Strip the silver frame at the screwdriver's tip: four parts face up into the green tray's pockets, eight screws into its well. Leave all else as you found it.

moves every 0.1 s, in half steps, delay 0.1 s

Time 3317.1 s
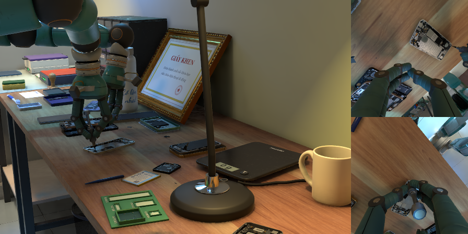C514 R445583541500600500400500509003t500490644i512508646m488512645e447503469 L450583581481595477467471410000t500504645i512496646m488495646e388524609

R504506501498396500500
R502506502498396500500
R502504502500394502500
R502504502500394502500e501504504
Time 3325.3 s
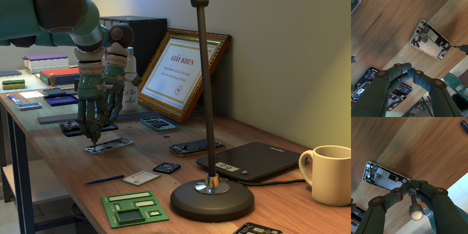C514 R446583542500600500468499405003t500490645i512508646m488512645e447504470 L450583581481595477467471410000t500504645i512496646m488495646e388524608

R500496500
R500492500t500517491i500492497m500481491
R500488500t500513494i500495498m500484493
R500486500500506500500
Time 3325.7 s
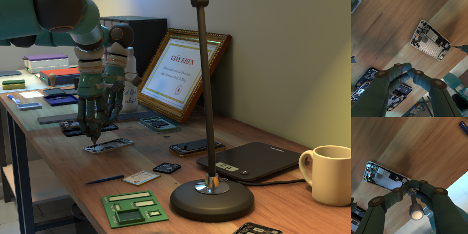C514 R446582542500600499468499405004t500490645i512508646m488512645e447504470 L450583581481595477467471410000t500504645i512496646m488495646e388524608

R500490498500542500500e498486500
R500496498502580500500e498488500
R497500496500600500500
R497502496500604500500t500516492i500493497m500482492
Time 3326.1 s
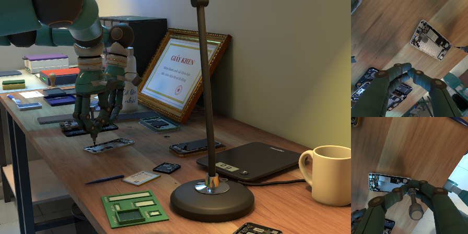C514 R446581541500600500434500425004t500489645i512508646m488512645e447502469 L450582581481595477467471410000t500504645i512496646m488495646e388524609

R496502499500604500500t500518491i500491497m500480491e500494498
R496500499500604500500t500520489i500490495m500479489
R496498499500604500500
R498498500500602500500e498490500
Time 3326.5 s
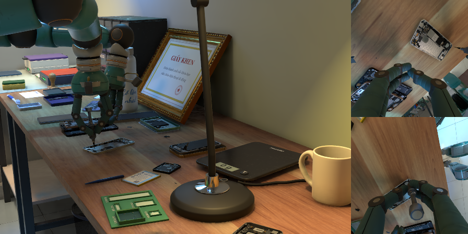C514 R445581541500600500400500501003t500490645i512508646m488512645e447501469 L450583581481595477467471410000t500504645i512496646m488495646e388525609

R496500501500602500500i500490496m500479490
R496500503500604500500
R496502503500604500500e499492504
R498500502502604500500
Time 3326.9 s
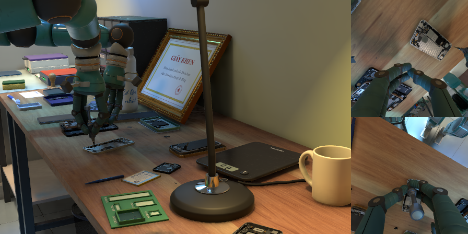C514 R444581541500600499422500563003t500490645i512508646m488512645e446500470 L450583581480595477467471410000t500504645i512496646m488495646e388524608

R499498504502604500500
R498500502500604500500e499492504
R499500504500604500500
R499500504500596500500
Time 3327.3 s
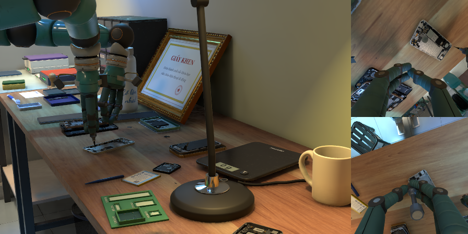C514 R444581542500600500497500600003t500490645i512508646m488512645e446498471 L450583581480595477467471410000t500504645i512496646m488495646e388524608

R500500502500560500500e499492504
R500500500500522500500
Rt500517491i500492496m500481491
Rt500513494i500495498m500484493
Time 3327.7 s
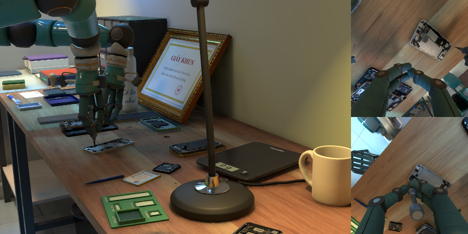C514 R444581542500600500524500597003t500490645i512508646m488512645e446497472 L450583581481595477467471410000t500504645i512496646m488495646e388524609

hold
Re503520495
Re508540487
Re508544485
Re506546489
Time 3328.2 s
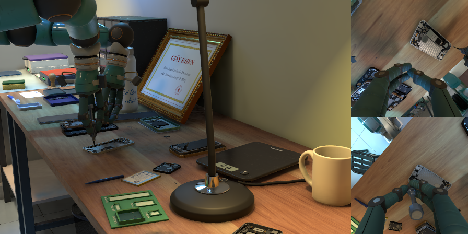C514 R444581542500600500523500597004t500489645i512508646m488512645e447504470 L450583581480595477467471410000t500504645i512496646m488495646e388525609

R500496502500500500500e504546489
Re505552491
hold
Re500516500
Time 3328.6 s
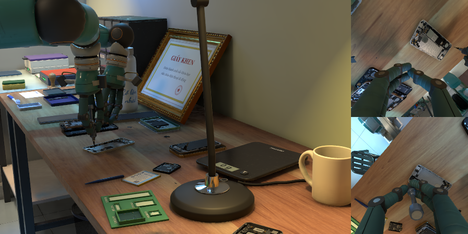C514 R444581542500600500524500597004t500489645i512508646m488512645e448512468 L450583581480595477467471410000t500504645i512496646m488495646e388525609

hold
hold
hold
R500500500500508500500
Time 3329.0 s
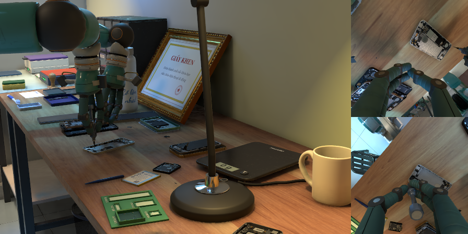C514 R444581542500600500523500597004t500489645i512508646m488512645e448513468 L450583581480595477467471410000t500504645i512496646m488495646e388524608

R500500500500542500500
R500500502500582500500
R501500504500600500500
R503500504500604500500t500516492i500493497m500482492e500498502
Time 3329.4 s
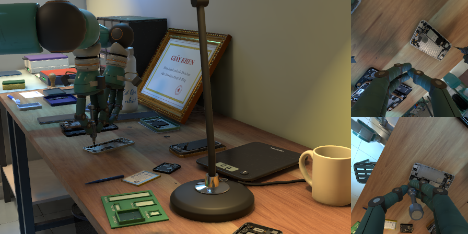C514 R444581542500600500560500580004t500489645i512508646m488512645e448514469 L450583581481595477467471410000t500504645i512496646m488495646e388524608

R502500502500604500500t500518491i500491497m500481491
R504498501500604500500t500520489i500490495m500479490
R504498501500604498500
R504500499500606498500e500496500
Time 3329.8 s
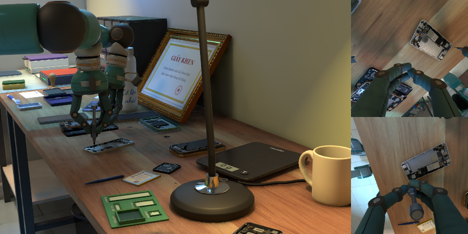C514 R445581543499600500599501516003t500490645i512508646m488512645e448514469 L450583581481595477467471410000t500504645i512496646m488495646e388524608

R504500499502606500500i500490496
R504500499502606500500
R504500497500604500500e500498500
R502500498500596500500
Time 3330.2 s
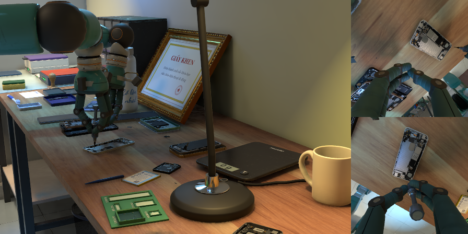C514 R446581543500600500582500442003t500490645i512508646m488512645e448514469 L450583581481595477467471410000t500504645i512496646m488495646e388524608

R502504500500562500500
R502512500500524500500
R502512500t500517491i500492497m500481491
R500510500t500513494i500495498m500484493
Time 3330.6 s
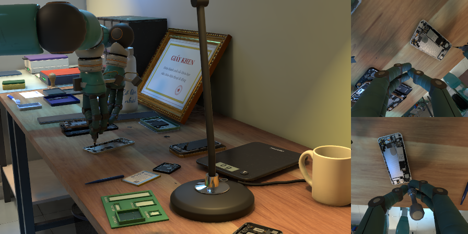C514 R446582542500600500555500417003t500490645i512508646m488512645e448514469 L450583581481595477467471410000t500504645i512496646m488495646e388524609

R500506500
R500506500
R500506500
Rt500515493m500483493
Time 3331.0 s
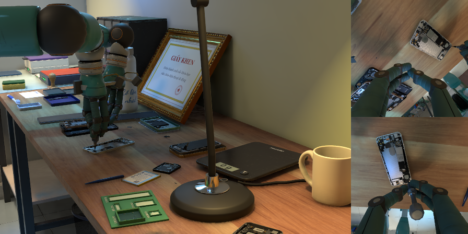C514 R446583543500600500555500417004t500490645i512508646m488512645e448515469 L450583581481595477467471410000t500504645i512496646m488495646e388524609

Rt500517491i500492496m500481491
Rt500519490i500490496m500480490
Rt500520489i500490495m500479489
Rm500479490
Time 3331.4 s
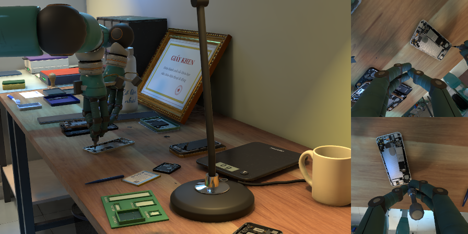C514 R446583543500600500555500417003t500490645i512508646m488512645e448515469 L450583581481595477467471410000t500504645i512496646m488495646e388524609

Ri500490496
hold
R500500500
R500496500
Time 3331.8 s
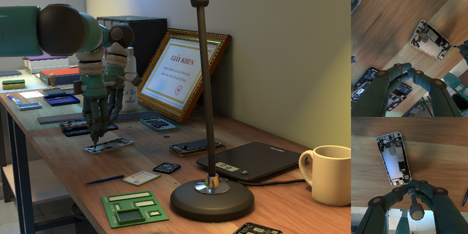C514 R446583543500600500555500417003t500490644i512508646m488512645e448515469 L450583581481595477467471410000t500504645i512496646m488495646e388524608

hold
Rt500514493i500494497m500483492
R500500500t500513494i500495498m500484493
R500502500
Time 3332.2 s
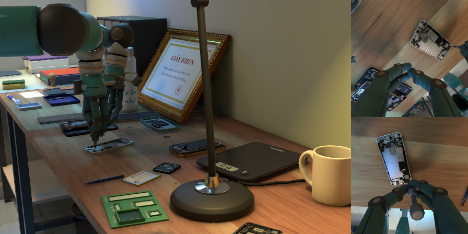C514 R446583543500600500556500417003t500490644i512508646m488512645e448515469 L450583581481595477467471410000t500504645i512496646m488495646e388524609

R500504500
R500504500
R500506500
Rt500515493i500494498m500483493
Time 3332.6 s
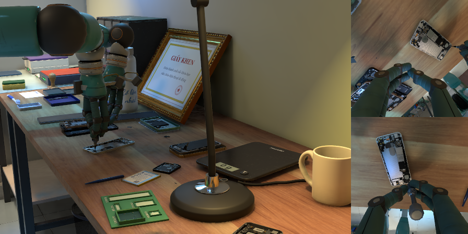C514 R446583543500600500556500417004t500489645i512508646m488512645e448515469 L450583581481595477467471410000t500504645i512496646m488495646e388524609

Rt500517492i500492497m500481492
Rt500519490i500490496m500480491
Rt500520489m500479490
hold
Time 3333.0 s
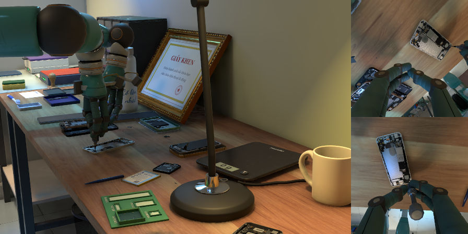C514 R446583543500600500556500417003t500490645i512508646m488512645e448515469 L450583581481595477467471410000t500504645i512496646m488495646e388524609

hold
R498506500500474500500
R498506502500444500500
R496506503500422500500e500496502
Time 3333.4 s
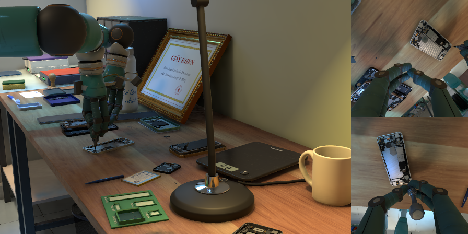C514 R446583543500600500566500425003t500490644i512508646m488512645e448515469 L450583581481595477467471410000t500504645i512496646m488495646e388524608

R496506503498412500500
R496504501498406500500
R496504501500404502500
R496504501500404502500e500500498
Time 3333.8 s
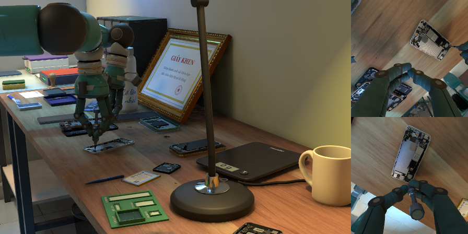C514 R445583543500600499598500479003t500490644i512508646m488512645e448515470 L450583581481595477467471410000t500504645i512496646m488495646e388524609

R496504499500406500500
R496504499500406500500
R497504496500404500500
R497504496500404500500e500496498
